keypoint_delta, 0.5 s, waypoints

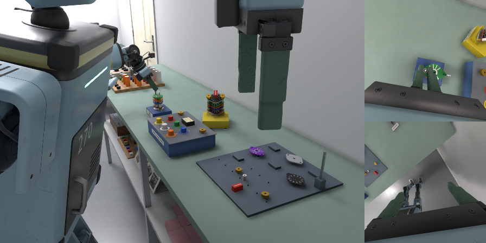R 78 106 326, 0 100 0, -2 0 -100, 110. L -152 408 1466, 47 86 19, 39 -1 -92, 11. Base. Camera 547, -2 37 93, 100 4 0

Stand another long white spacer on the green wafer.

R500500500 L500515500506501487494501514 B500500500
